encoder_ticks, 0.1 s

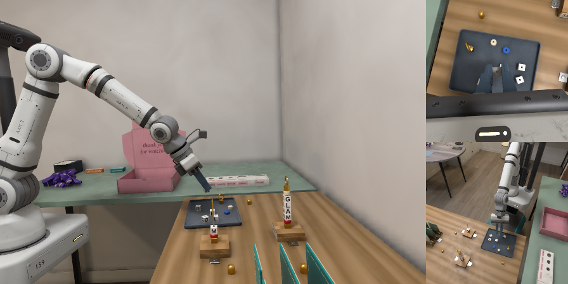R joints -12 19 110 22 21 147, 632 147 99, 47 23 -85, 44 -90 0, 15. Torso joints 361. Camera 802 -620 329, -18 98 -11, 98 17 -6
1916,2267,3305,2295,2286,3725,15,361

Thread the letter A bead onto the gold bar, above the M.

1975,2258,3282,2278,2318,3739,0,361
